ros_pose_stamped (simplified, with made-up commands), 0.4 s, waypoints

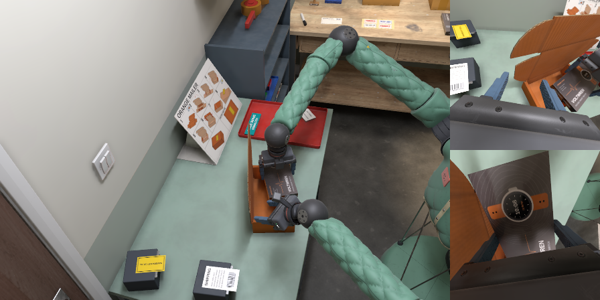R 768 -79 125, -1 -1 -100, -99 -16 1, 107. L 821 159 219, 66 -47 -58, -58 -81 1, 66. Base. Camera 817 922 1320, 10 -69 -72, -99 -4 -10
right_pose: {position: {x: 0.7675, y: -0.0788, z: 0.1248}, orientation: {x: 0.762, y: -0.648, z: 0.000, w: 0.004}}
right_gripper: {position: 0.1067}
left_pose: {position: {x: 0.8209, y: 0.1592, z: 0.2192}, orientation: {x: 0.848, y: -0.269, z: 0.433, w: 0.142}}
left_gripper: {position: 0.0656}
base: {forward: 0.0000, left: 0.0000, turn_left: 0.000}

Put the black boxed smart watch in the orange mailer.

right_pose: {position: {x: 0.7791, y: -0.0273, z: 0.1252}, orientation: {x: 0.703, y: -0.711, z: 0.002, w: 0.001}}
right_gripper: {position: 0.1008}
left_pose: {position: {x: 0.8209, y: 0.1595, z: 0.2186}, orientation: {x: 0.848, y: -0.269, z: 0.433, w: 0.143}}
